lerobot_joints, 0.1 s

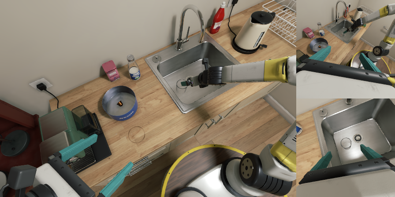R joints 45 18 46 127 104 -23 69, 599 -229 1000, 53 -8 -85, -15 -99 0, 110. L joints -18 -22 -43 93 26 97 97, 352 271 1369, 33 -68 -66, -89 -45 2, 110. Camera 243 182 1759, 44 -15 -88, -47 -88 -8
{"right_j1.pos": 44.7, "right_j2.pos": 17.5, "right_j3.pos": 45.5, "right_j4.pos": 126.6, "right_j5.pos": 104.1, "right_j6.pos": -23.1, "right_j7.pos": 69.2, "right_grip.pos": 100, "left_j1.pos": -18.3, "left_j2.pos": -22.4, "left_j3.pos": -42.9, "left_j4.pos": 93.3, "left_j5.pos": 25.5, "left_j6.pos": 97.0, "left_j7.pos": 96.8, "left_grip.pos": 100}

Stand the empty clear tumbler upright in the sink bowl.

{"right_j1.pos": 44.9, "right_j2.pos": 17.4, "right_j3.pos": 45.9, "right_j4.pos": 126.5, "right_j5.pos": 105.0, "right_j6.pos": -23.2, "right_j7.pos": 68.3, "right_grip.pos": 100, "left_j1.pos": -18.2, "left_j2.pos": -22.4, "left_j3.pos": -42.8, "left_j4.pos": 93.4, "left_j5.pos": 25.5, "left_j6.pos": 96.9, "left_j7.pos": 96.8, "left_grip.pos": 100}
